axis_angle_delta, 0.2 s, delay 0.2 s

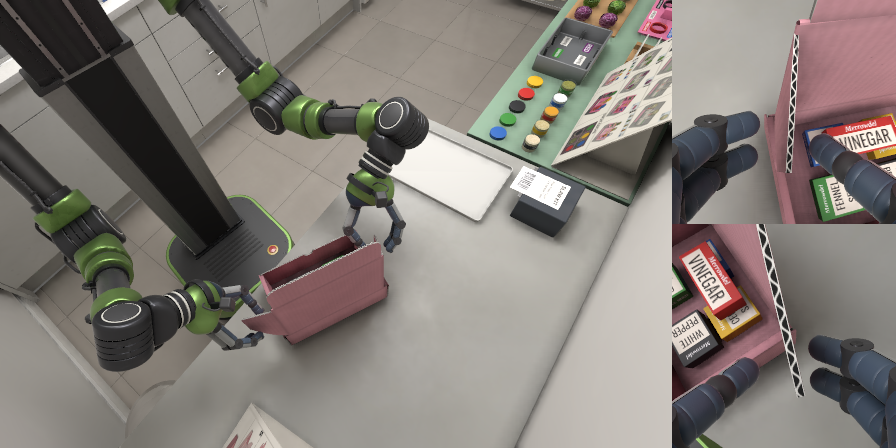R 654 -85 144, 41 39 -83, 69 -72 0, 31, tips 0 -24 145, 12 24 147, -12 24 147. L 714 186 172, 52 -38 -77, -56 -83 4, 31, tips 0 25 145, 12 -23 146, -12 -24 147. Base. Camera 943 -57 844, -41 28 -87, 68 73 -9

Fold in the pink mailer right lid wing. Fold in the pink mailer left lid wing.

right position: 0.1 0.0 0.0; rotation: 0.77 -0.64 -0.06 0.2; gripper: 2.9; thumb: 0.0 0.2 0.0; index: 0.0 -0.2 0.0; middle: 0.0 -0.3 0.0
left position: 0.5 -0.3 0.1; rotation: 0.82 0.55 0.12 0.2; gripper: 2.9; thumb: 0.0 -0.2 0.0; index: 0.0 0.2 0.0; middle: 0.0 0.2 0.0
base: 0.0 0.0 0.0
